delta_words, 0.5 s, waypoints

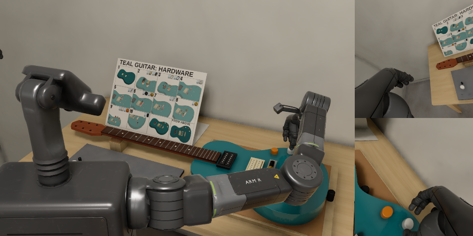R 378 718 1034, -6 100 -5, 4 5 100, 35, tips 15 21 124, 24 72 125, 6 72 125, -10 40 66, -21 39 60. L -526 357 921, 1 100 1, -1 1 -100, 96, tips 15 12 123, 21 -106 124, 4 -106 125, -13 -107 122, -28 -104 102. Base. Camera 817, -1 51 86, 100 2 0

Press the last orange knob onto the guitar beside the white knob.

R left 194 up 8 near 34 tipaway 1 ccw 5 tipright 1 open 1t500499500i500500500m500500500r500500500l500500500 L left 1 near 1 tipaway 0 B500500500
